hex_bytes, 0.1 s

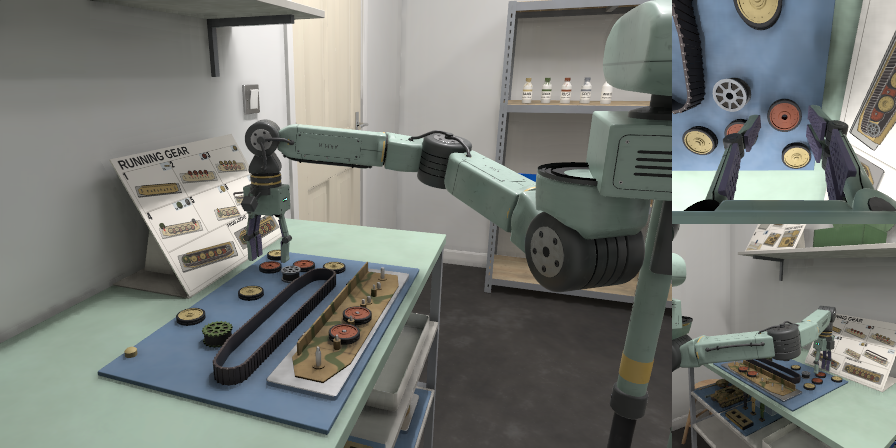R -147 368 997, 0 100 0, -93 0 36, 59. Base. Camera 417, 0 29 96, 100 1 0

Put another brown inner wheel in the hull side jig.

7F57FA843800800800817800800800
